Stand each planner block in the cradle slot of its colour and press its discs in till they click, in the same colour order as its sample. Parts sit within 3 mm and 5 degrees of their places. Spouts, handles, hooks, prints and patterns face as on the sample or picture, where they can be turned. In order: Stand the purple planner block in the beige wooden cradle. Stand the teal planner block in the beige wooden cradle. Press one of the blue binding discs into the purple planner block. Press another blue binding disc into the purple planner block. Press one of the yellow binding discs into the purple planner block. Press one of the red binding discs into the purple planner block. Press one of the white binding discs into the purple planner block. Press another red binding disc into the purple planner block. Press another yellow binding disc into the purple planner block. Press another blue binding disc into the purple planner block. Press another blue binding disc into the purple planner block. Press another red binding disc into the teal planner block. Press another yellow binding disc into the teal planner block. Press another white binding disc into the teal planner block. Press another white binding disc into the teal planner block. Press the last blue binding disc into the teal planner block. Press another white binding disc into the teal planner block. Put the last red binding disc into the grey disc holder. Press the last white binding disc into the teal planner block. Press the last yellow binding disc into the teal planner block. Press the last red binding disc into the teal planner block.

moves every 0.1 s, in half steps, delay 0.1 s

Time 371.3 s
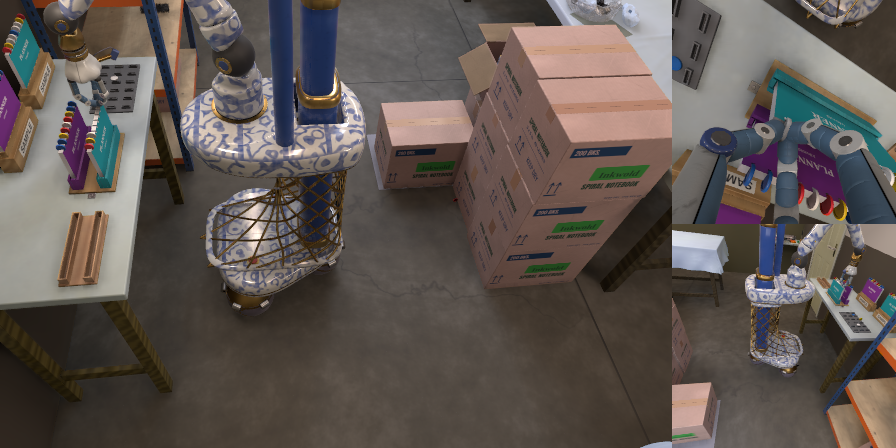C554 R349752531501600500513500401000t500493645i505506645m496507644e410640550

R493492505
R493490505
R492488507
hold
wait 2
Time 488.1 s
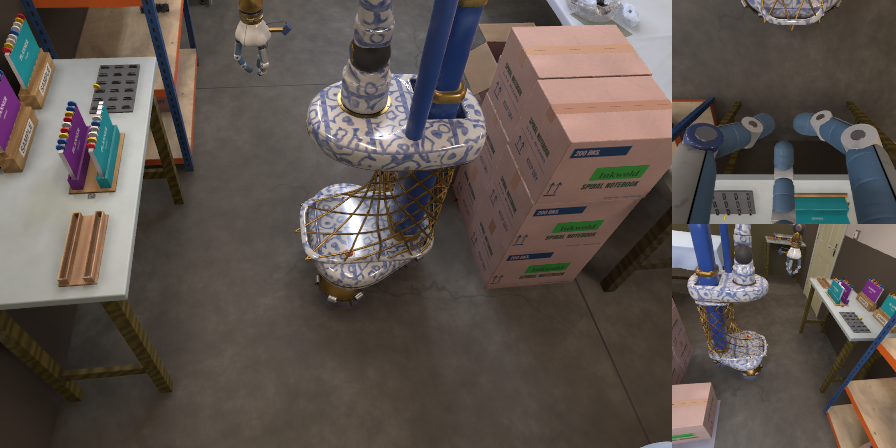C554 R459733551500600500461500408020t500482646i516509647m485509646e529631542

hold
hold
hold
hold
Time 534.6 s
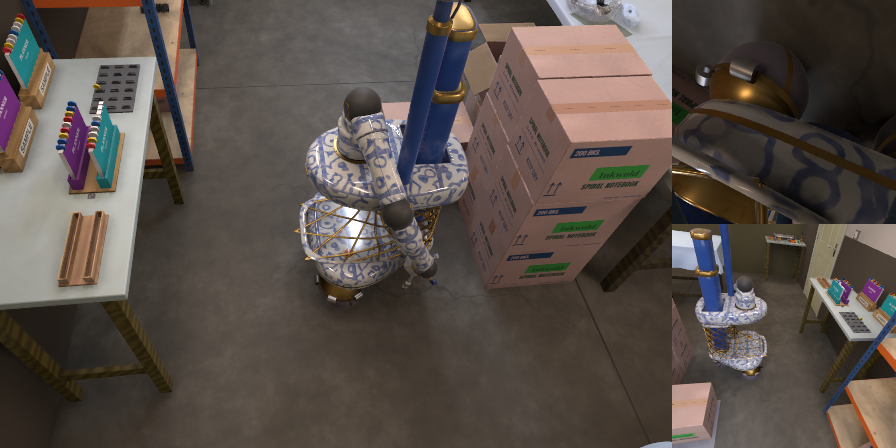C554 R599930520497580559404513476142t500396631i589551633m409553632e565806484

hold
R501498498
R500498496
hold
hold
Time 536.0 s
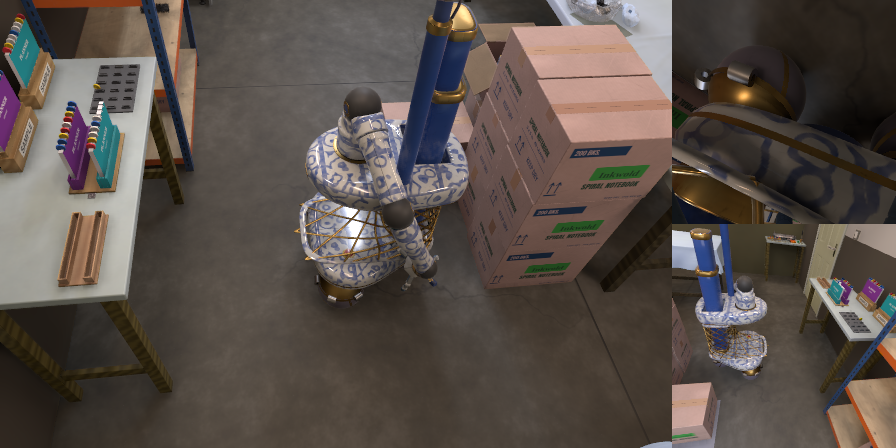C554 R599930518497581558403513477142t500396631i589551633m409553632e565805484

R497498489496506502500
R497500489496506502500
R498500487496506502500
R498498487496504502500
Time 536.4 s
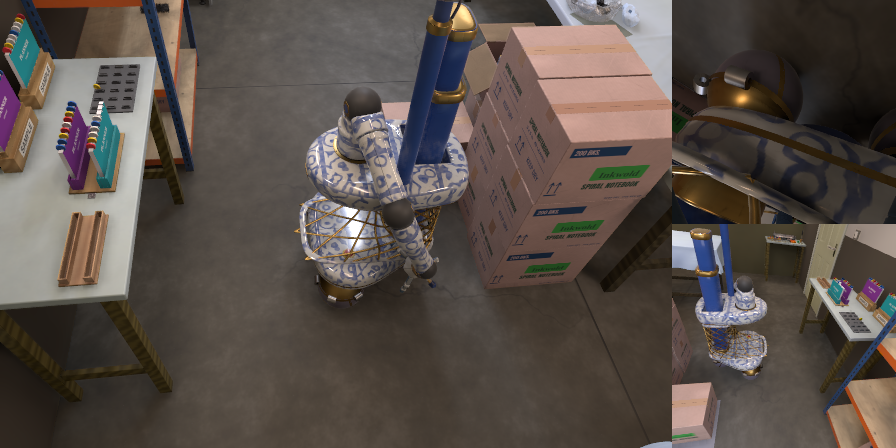C554 R598930516498583556402510481142t500396631i589551633m409553632e565804483

R498498487496504502500
R498498487495506501500
R496500486495508504500
R496500486495508504500
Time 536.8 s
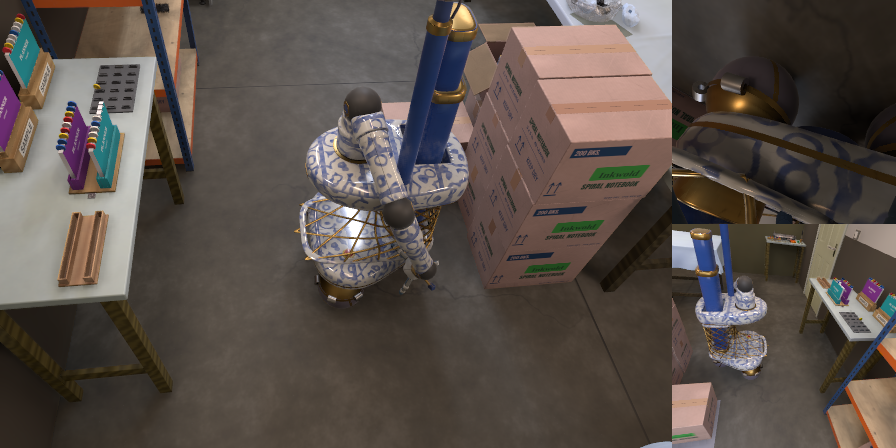C554 R598929514498584554402508484142t500396631i589551633m409553632e565802482

R495498488495508504500
R494498487495508504500
R495498485495510504500
R495500485495510504500
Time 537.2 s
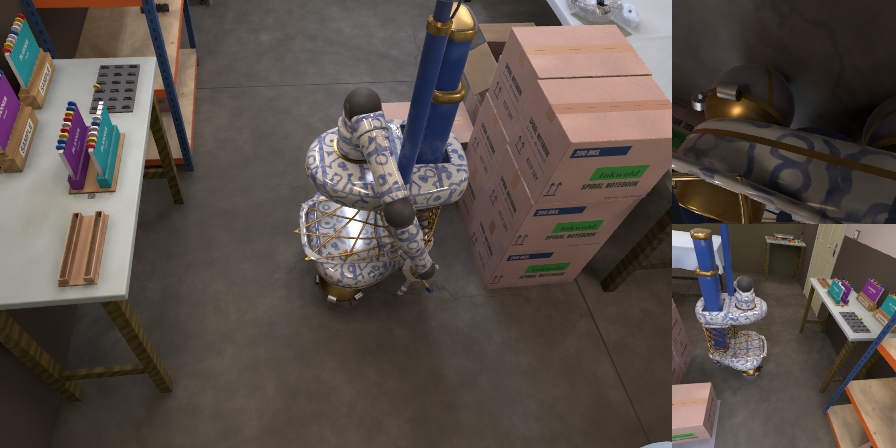C554 R597929511499586551401505490142t500396631i589551633m409553632e565801481

R494498487495510504500
R494498487495508504500
R494498487494508506500
R494498487494508506500
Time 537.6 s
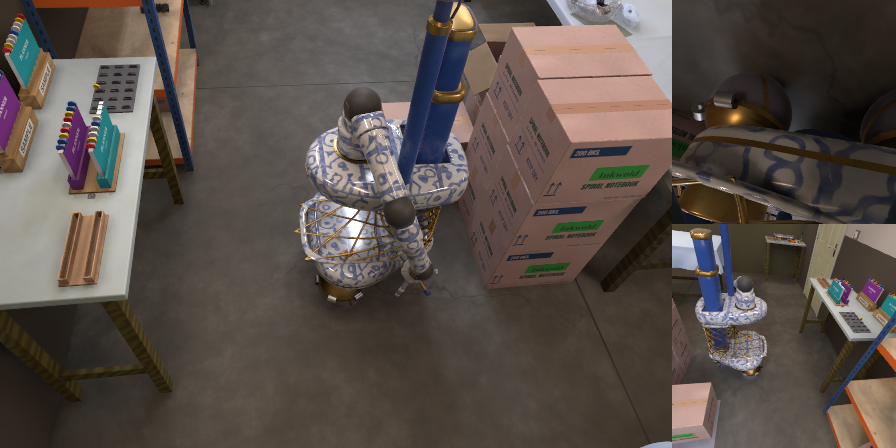C554 R596929508500588548400501497142t500396631i589551633m409553632e565799480

R494498487495510504500
R494498487495510504500
R492498486493510505500
R492496486493510505500
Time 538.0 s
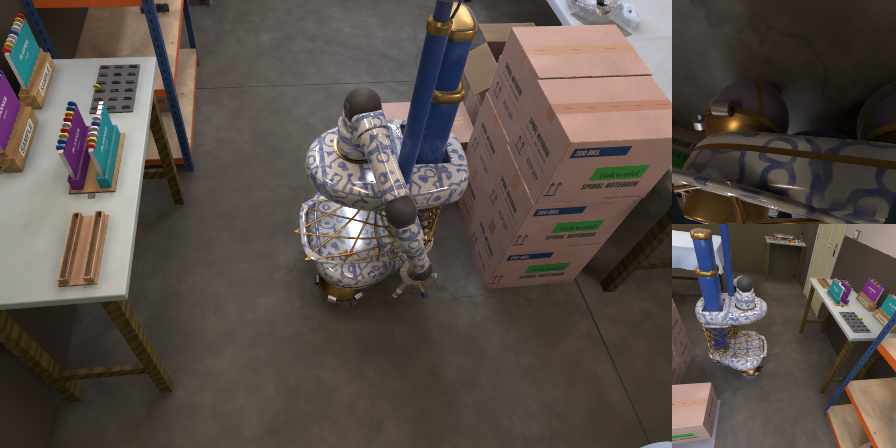C554 R594929505500589545400498504142t500396631i589551633m409553632e565797479

R492496486493510505500
R492496486493510505500
R492496486494512506500
R491496488494512506500
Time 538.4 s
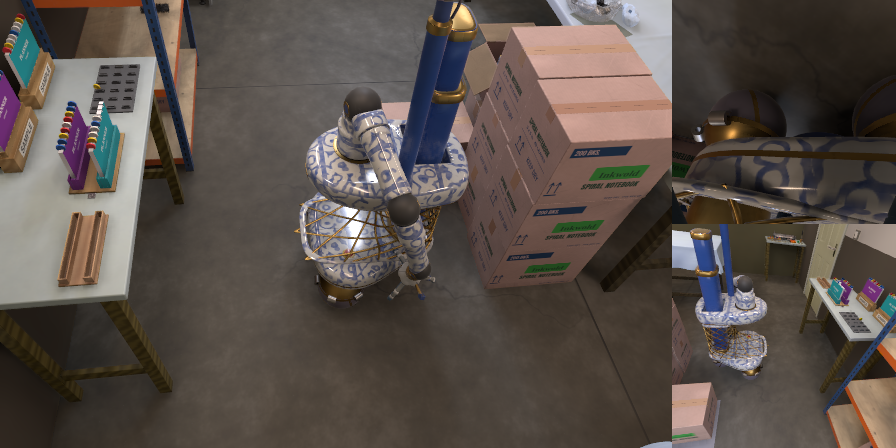C554 R593928502500592540401495511142t500396631i589551633m409553632e567794478

R489496487493510505500
R491496488493510505500e500488496
R494496494
hold
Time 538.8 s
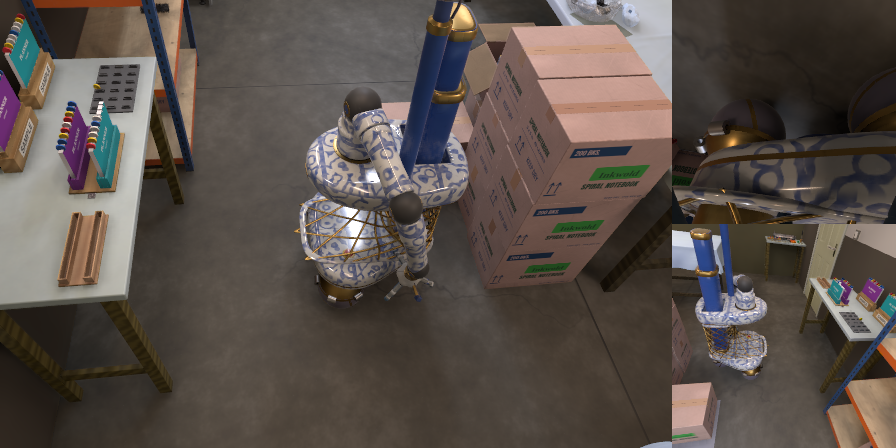C554 R591928499499593536402492520142t500396631i589551633m409553632e568791478

hold
hold
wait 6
Re492502498
Re484506496
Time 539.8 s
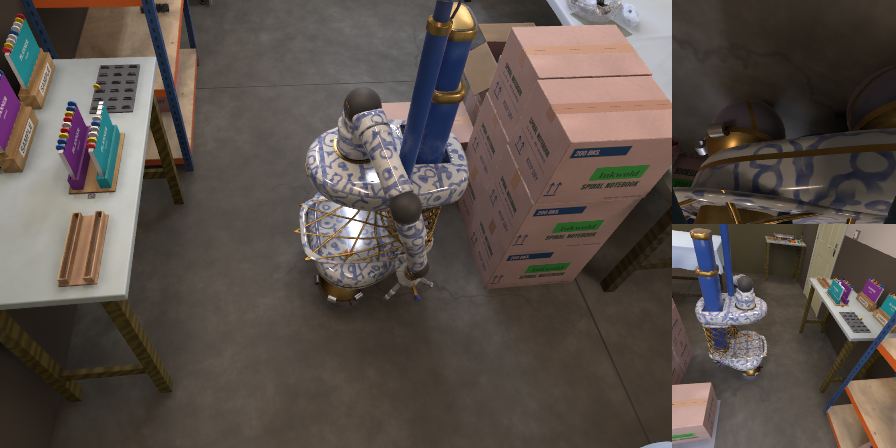C554 R590927499499593536403491521142t500396631i589551633m409553632e567791477

Rt500495496i507504495m495503496
hold
Rm496502497
Rt500498499
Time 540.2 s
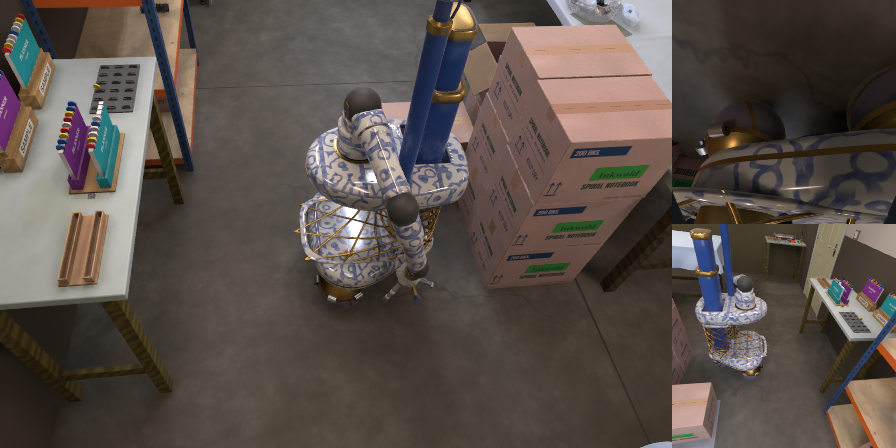C554 R590927499499593536403491521142t500393628i594555630m406555630e565791477

R501498498497500501500
R501494494496502502500
R503492490496502502500
R503490490496502502500
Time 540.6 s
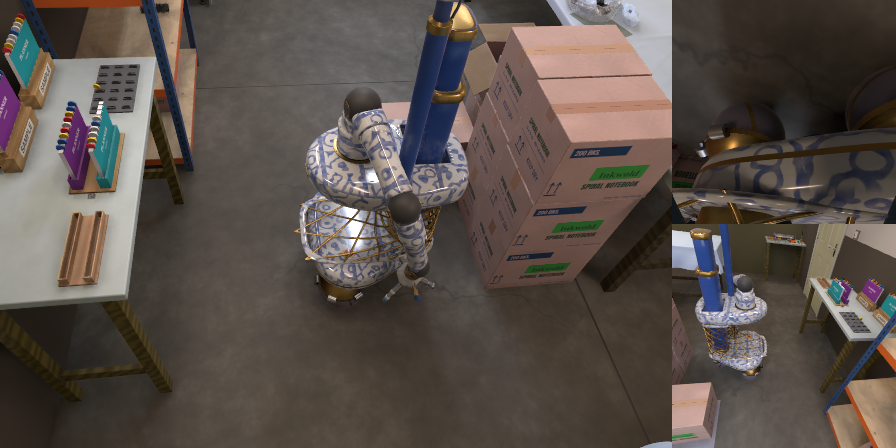C554 R591927498498594534403490522142t500391627i596555628m404555629e567790477

R504488489
R503488486496502500500
R504488484496502500500e499486495
R504486484e500488496
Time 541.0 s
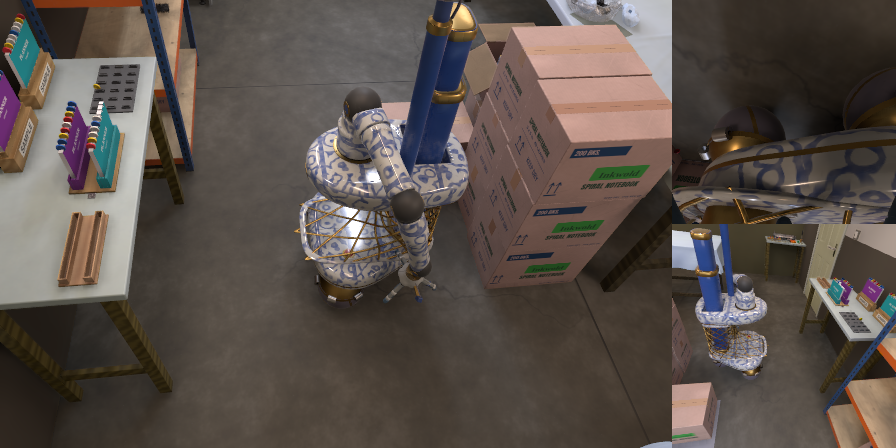C554 R591925495498595532403491523142t500391627i596555628m404555629e568788477

R503486486496500502500e502488497
R503486486495500501500
R503484486
R502484485497502501500
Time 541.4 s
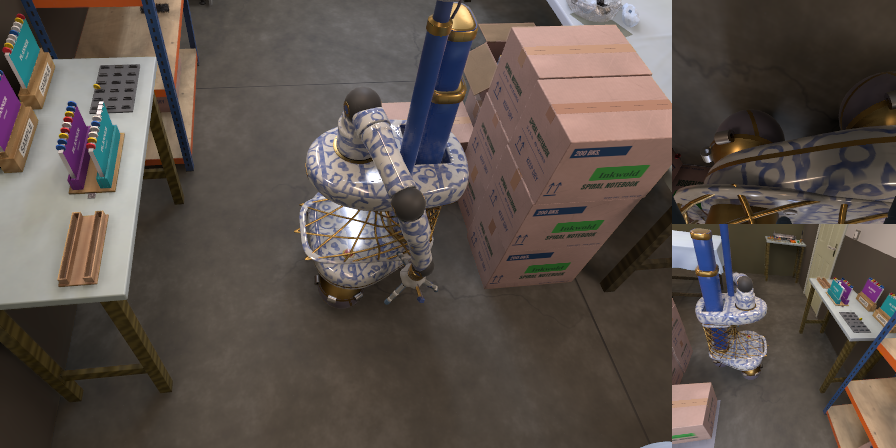C554 R592922492498596529403491524142t500391627i596555628m404555629e568785476

R501486487497502501500e496484495
R501486487496500500500e494486494
R502488489496500500500
R501494494
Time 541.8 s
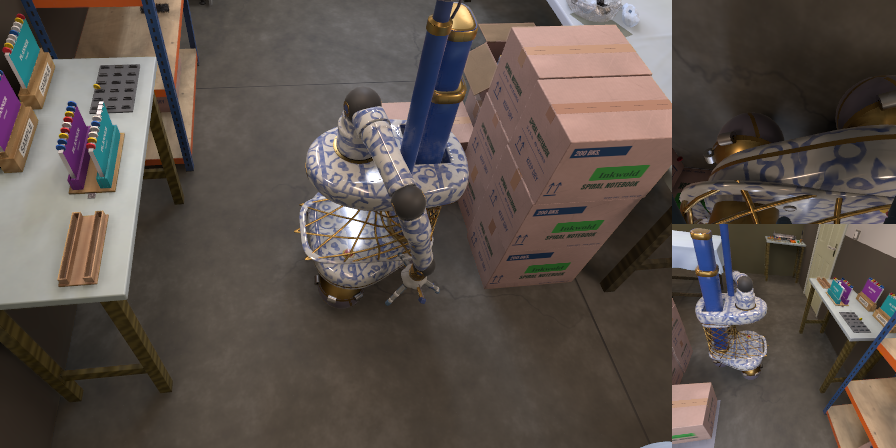C554 R593919489498596526403491524142t500391627i596555628m404555629e568781475

hold
hold
hold
R504502505503494499500
R508504509505490496500
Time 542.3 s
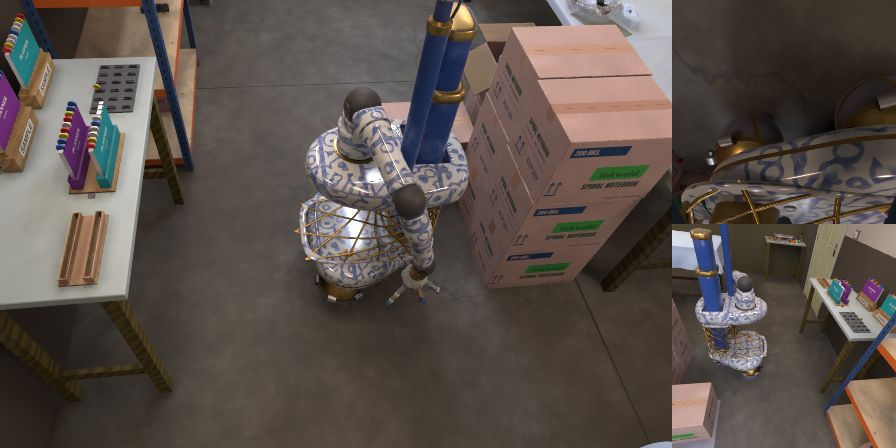C554 R593918489498597526404491525142t500391627i596555628m404555629e568780475

R512506511506488494500
R514504512506486494500e495512501
R514504512507486495500e498514503
R512506511507486495500e498518503
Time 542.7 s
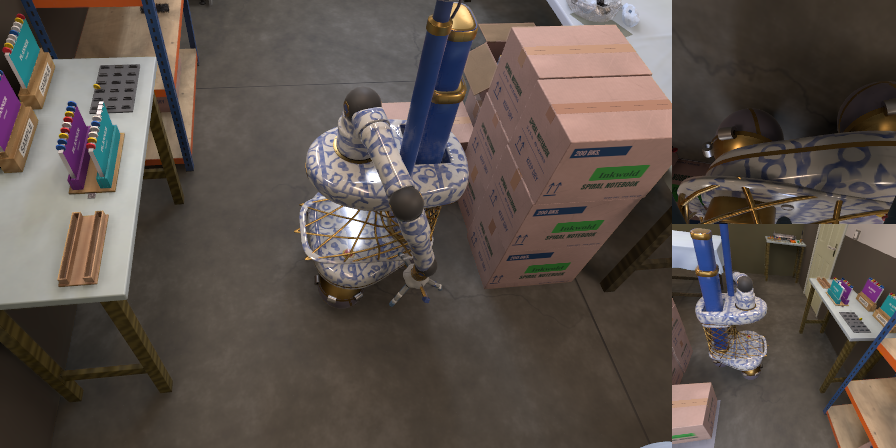C554 R595919491498596529402493516142t500391627i596555628m404555629e567783475

R512506511507486492500
R514504512507486492500
R513504514506488494500
R514506512506488494500
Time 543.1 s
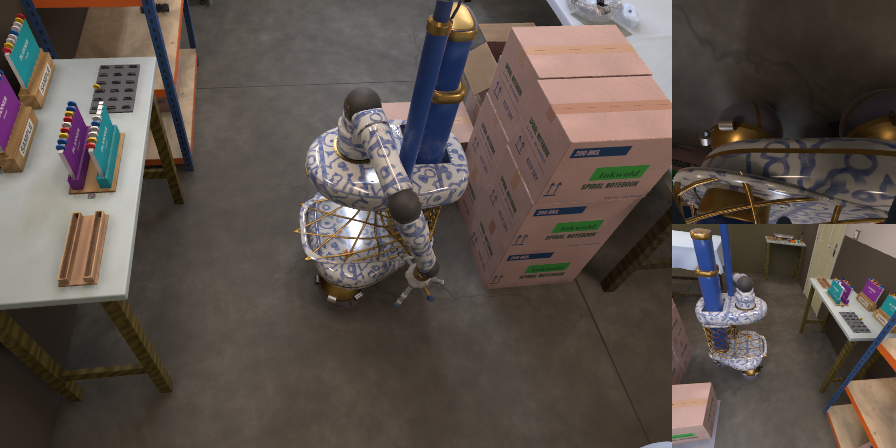C554 R598920494499594534400497506142t500391627i596555628m404555629e566786475

R513506510506488494500
R512504511507486495500
R512504511506486494500
R513506514506488494500
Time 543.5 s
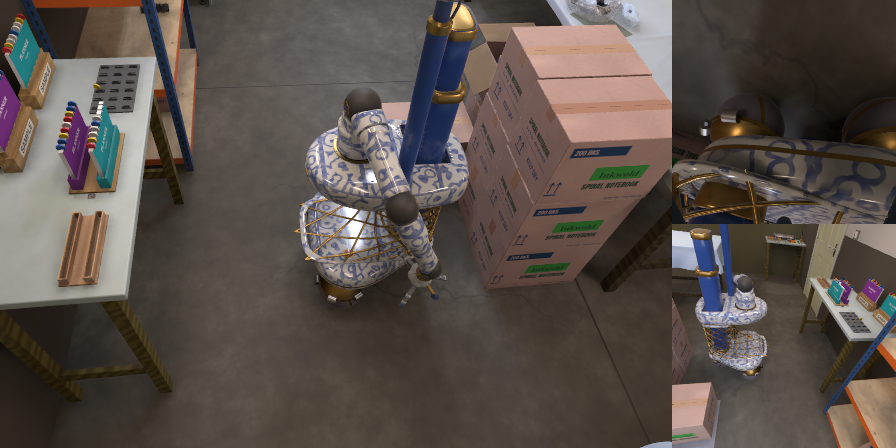C554 R600921496500592538400501496142t500391627i596555628m404555629e565790476

R511506513506488494500
R512504511506486494500
R514504512506486494500
R514506512506486494500
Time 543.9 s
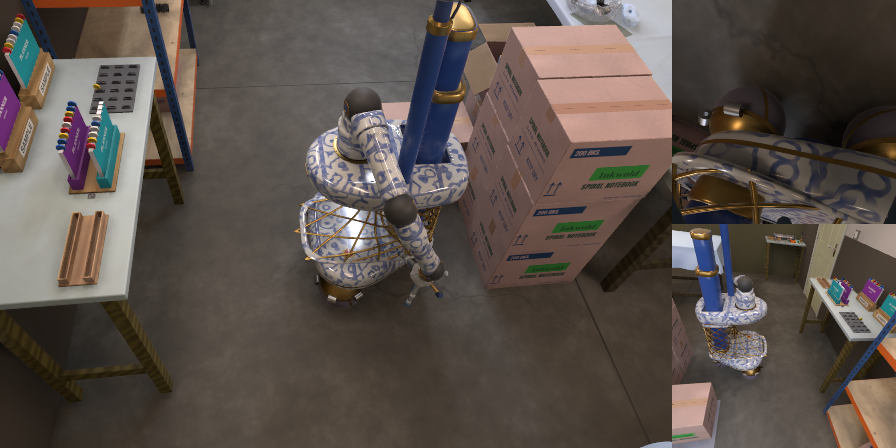C554 R603923499500591542401506487142t500391627i596555628m404555629e565794478

R512506511507488495500
R508506514507488495500
R505504515507490495500
R502504517505494499500
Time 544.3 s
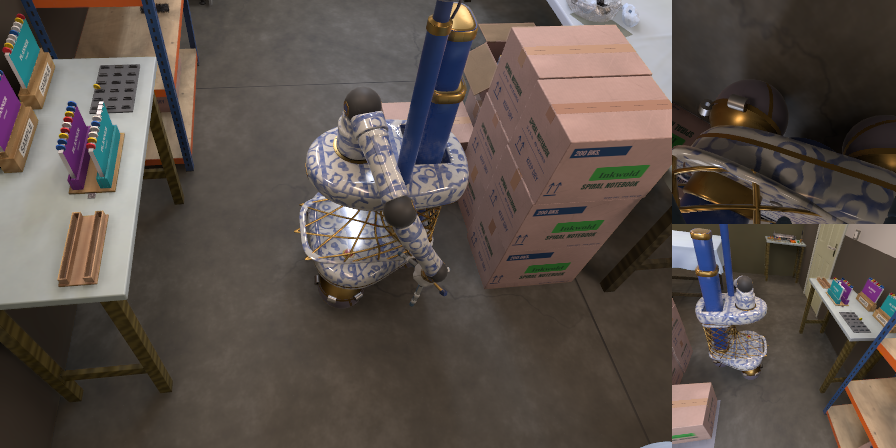C554 R605924502499589546403510478142t500391627i596555628m404555629e565798480

R500504516505496499500
R501504519505496499500
R499504518505496499500
R499504518506496501500
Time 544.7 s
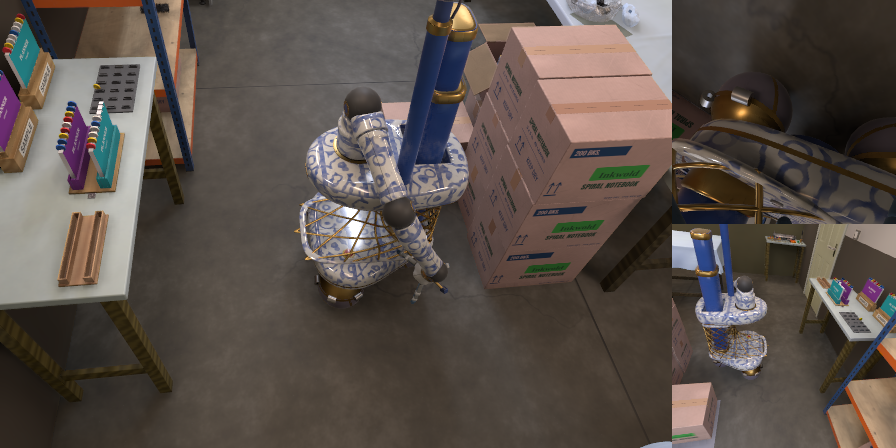C554 R605925505498587550404513474142t500391627i596555628m404555629e565801481

R499504518506496501500
R498504520507496500500
R497504517505496499500
R497502517504496500500
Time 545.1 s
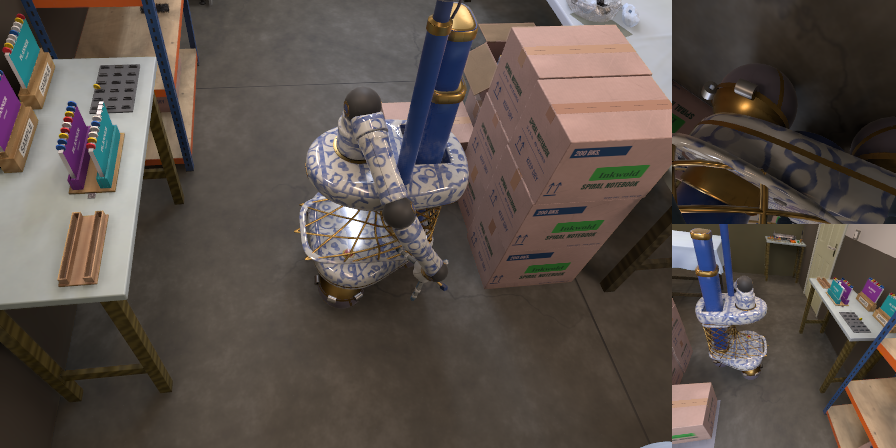C554 R605926509496584554405514472142t500391627i596555628m404555629e565803482

R499504518504494500500
R497504517507496500500
R495504518
R491506516502502501500
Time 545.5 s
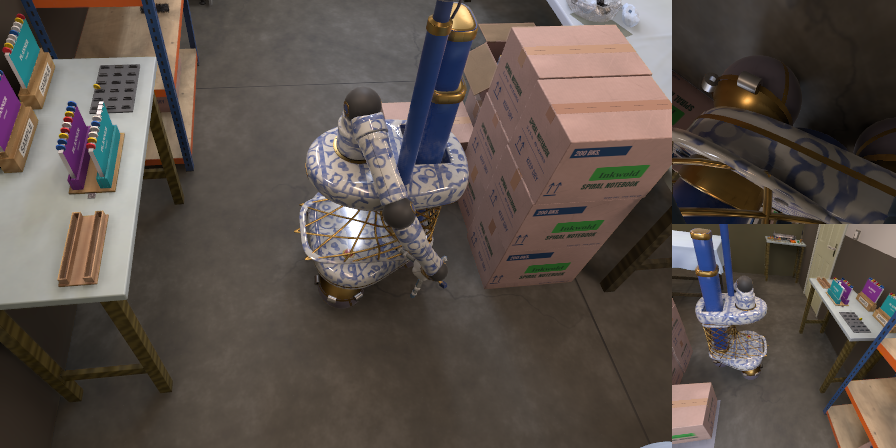C554 R605926513495582557406515469142t500391627i596555628m404555629e565806484

R489506515502504501500
R490506513502504501500e500500500
R490506513502504501500e504498500
R488506514502504501500e504498500
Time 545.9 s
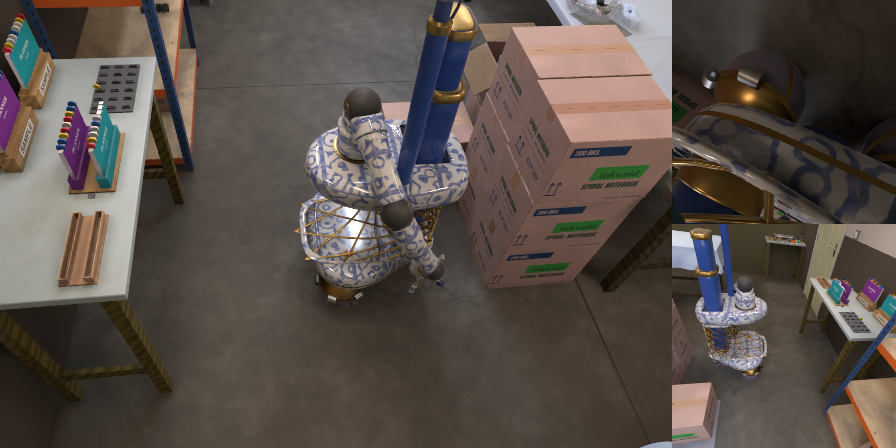C554 R603928516496581558405515471142t500391627i596555628m404555629e565806484

R488506514502504501500
R489506512502504501500
R491504511
R492504509502502501500
